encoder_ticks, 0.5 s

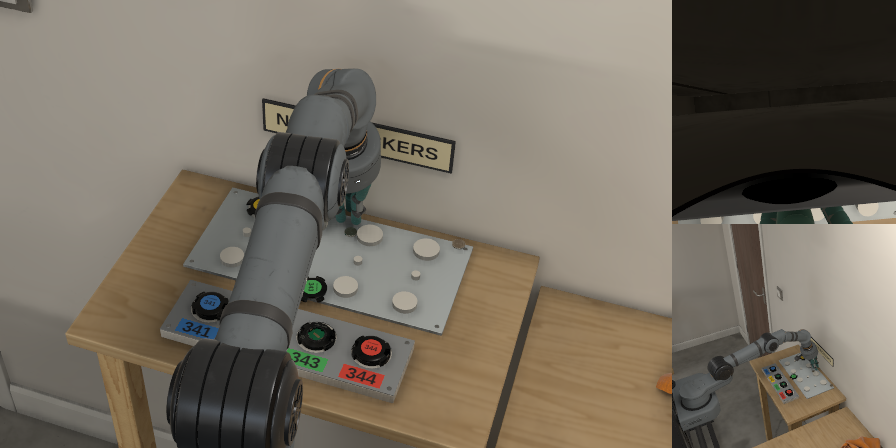R joints -12 4 77 36 -15 58 -46, 813 122 19, 30 5 -95, 60 -79 15, 12. Torso joints 856. Base. Camera -304 -238 1104, 69 23 -69, 33 -94 1
1906,2096,2920,2462,1878,2703,1526,12,856,0,0,2048

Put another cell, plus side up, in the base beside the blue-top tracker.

1862,2147,2816,2710,1933,2532,1564,12,856,0,0,2048
